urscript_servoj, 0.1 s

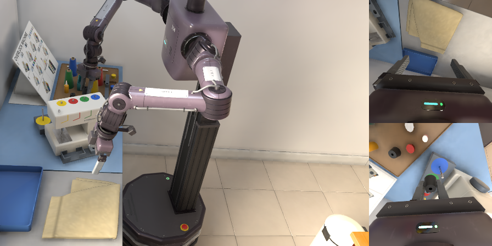R joints 86 58 -122 106 -43 -11 88, 439 -242 153, 15 15 -98, -71 70 0, 30. L joints 114 81 -121 103 -68 3 112, 478 408 319, 24 -10 -97, 1 99 -10, 110. Torso joints 871. Base. Camera 627 1388 1282, -33 -72 -61, -94 28 18
servoj([1.5093, 1.0071, -2.1363, 1.8441, -0.7591, -0.1870, 1.5278]) # right
rq_move(185) # right
servoj([1.9948, 1.4069, -2.1036, 1.7998, -1.1784, 0.0459, 1.9596]) # left
rq_move(0) # left
set_torso([0.871])
set_base([0.000, 0.000, 0.0000])

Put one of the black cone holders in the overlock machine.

servoj([1.4934, 0.9820, -2.1355, 1.8908, -0.7579, -0.2247, 1.5142]) # right
rq_move(255) # right
set_base([0.000, 0.000, 0.0002])
